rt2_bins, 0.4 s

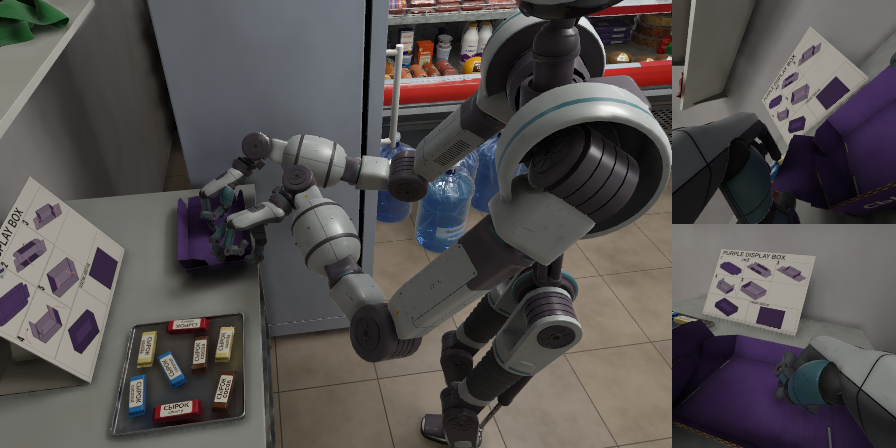R 778 -152 16, -6 45 -89, 92 36 13, 0, tips 51 99 104, 31 69 154, 8 43 95. L 664 39 75, 20 54 -82, -70 -51 -51, 33, tips 23 -21 137, 24 -94 138, 8 -54 93. Base. Camera 276 881 948, 12 -75 -65, -99 -15 -1

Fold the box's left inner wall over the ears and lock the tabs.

0 128 128 128 128 128 128 255 128 128 128 126 126 128 128 128 128 131 121 135 126 127 128 188 129 128 128 128 128 128 128 128 128 128 128 128
